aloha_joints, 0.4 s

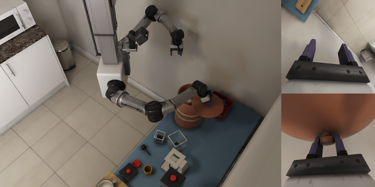R joints 115 39 -107 80 -89 68 36, 685 -264 1098, 50 4 -86, -8 100 -1, 35. L joints 133 37 -114 105 -57 86 148, 469 169 1129, 0 -1 -100, -100 1 0, 64. Torso joints 242. Base. Camera 360 -1265 2432, -8 62 -78, 100 7 -5
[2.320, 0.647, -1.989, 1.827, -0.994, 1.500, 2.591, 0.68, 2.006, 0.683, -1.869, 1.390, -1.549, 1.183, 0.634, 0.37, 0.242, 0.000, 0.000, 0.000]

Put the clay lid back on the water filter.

[2.320, 0.645, -1.989, 1.824, -0.993, 1.501, 2.590, 0.68, 2.070, 0.654, -1.869, 1.691, -1.609, 1.226, 0.966, 0.00, 0.241, 0.000, 0.000, 0.000]
